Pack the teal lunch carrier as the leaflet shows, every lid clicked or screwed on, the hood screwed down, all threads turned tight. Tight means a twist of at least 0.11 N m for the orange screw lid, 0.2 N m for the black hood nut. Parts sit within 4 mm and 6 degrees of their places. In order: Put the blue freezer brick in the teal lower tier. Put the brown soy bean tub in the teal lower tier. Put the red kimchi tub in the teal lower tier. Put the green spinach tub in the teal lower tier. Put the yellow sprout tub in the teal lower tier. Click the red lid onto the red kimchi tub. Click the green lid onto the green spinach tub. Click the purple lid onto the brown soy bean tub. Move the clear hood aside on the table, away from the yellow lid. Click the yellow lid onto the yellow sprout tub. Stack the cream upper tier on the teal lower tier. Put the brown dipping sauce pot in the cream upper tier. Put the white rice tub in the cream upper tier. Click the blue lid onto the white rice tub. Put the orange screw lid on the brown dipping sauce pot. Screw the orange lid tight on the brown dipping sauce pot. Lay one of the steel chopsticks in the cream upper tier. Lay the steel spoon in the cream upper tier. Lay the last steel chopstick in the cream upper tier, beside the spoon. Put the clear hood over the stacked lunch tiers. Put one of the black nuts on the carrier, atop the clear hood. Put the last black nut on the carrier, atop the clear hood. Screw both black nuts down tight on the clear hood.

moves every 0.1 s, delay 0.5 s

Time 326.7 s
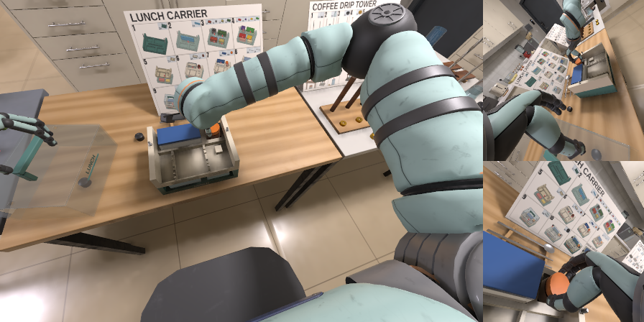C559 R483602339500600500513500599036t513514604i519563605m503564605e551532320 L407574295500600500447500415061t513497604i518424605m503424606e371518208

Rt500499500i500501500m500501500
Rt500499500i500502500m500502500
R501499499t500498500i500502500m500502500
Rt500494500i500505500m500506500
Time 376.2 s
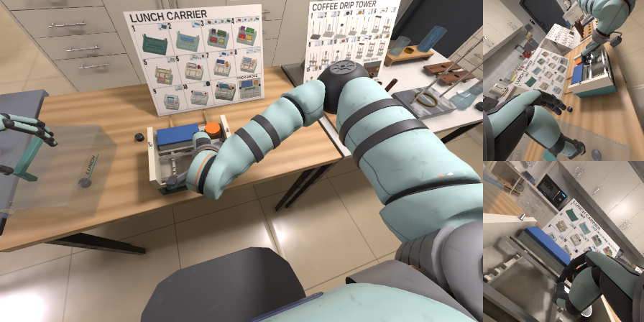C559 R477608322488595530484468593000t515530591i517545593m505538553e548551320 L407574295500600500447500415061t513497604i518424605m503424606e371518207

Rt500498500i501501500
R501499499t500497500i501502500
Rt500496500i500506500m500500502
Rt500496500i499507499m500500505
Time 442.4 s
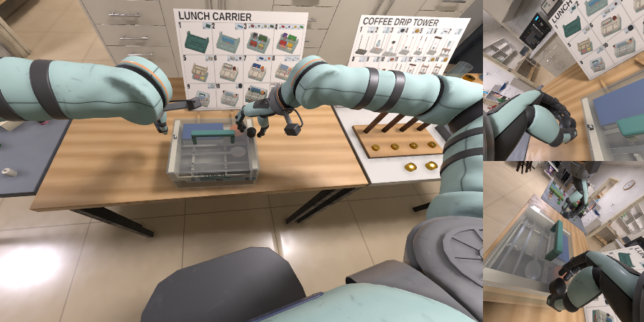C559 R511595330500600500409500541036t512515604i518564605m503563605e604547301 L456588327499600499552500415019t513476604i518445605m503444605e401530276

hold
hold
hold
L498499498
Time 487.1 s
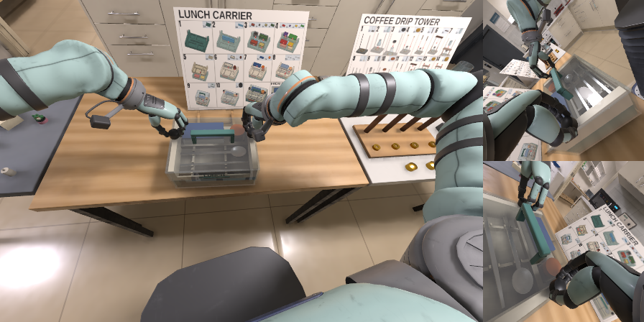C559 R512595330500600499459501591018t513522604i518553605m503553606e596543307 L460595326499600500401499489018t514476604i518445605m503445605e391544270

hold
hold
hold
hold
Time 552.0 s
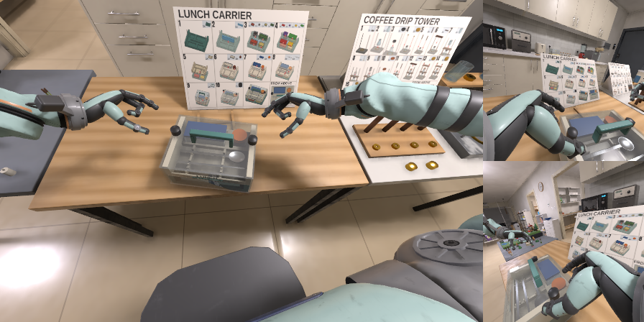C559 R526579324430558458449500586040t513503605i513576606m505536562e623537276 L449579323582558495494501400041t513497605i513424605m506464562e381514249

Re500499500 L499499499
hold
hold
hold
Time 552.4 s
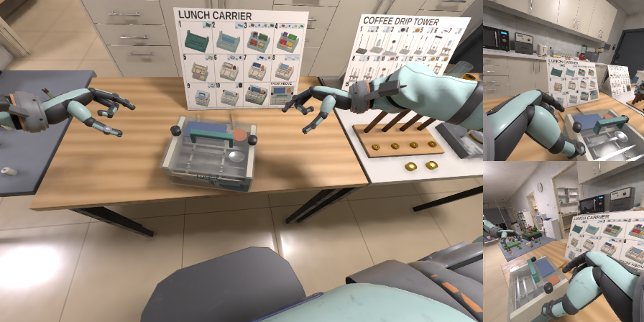C559 R536574323430558458449501586040t513503605i513576606m505536562e626535268 L440573318582558495493500400041t513497605i513424605m506464562e379510240

hold
hold
hold
hold
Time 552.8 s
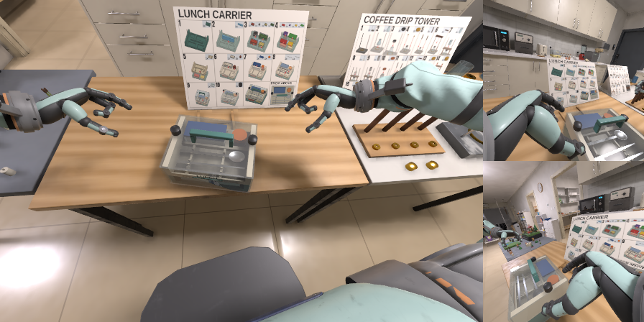C559 R537574323430557457449501586040t513503605i513576606m505536562e626535267 L440573317582558494493500400041t513497605i513424605m506464562e379509240

L500499499
hold
hold
hold
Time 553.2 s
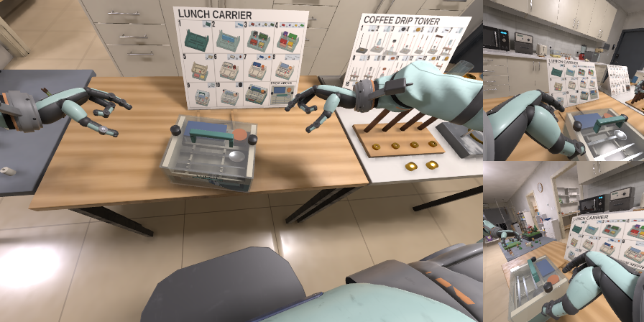C559 R537574323430557457449501586040t513503605i513576606m505536562e626535267 L440573317581558494493500400041t513497605i513424605m506464562e379509240

hold
hold
hold
hold
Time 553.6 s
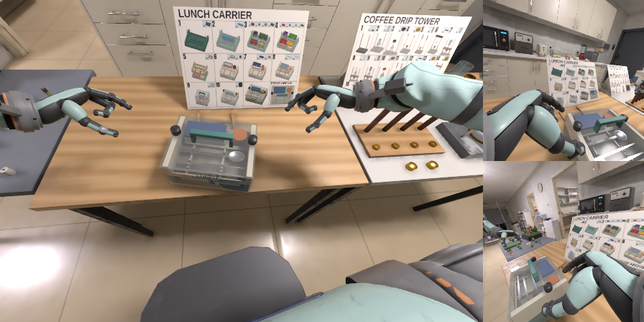C559 R537574323430557457449501586040t513503605i513576606m505536562e626535267 L440573317581558494493500400041t513497605i513424605m506464562e379509240

done
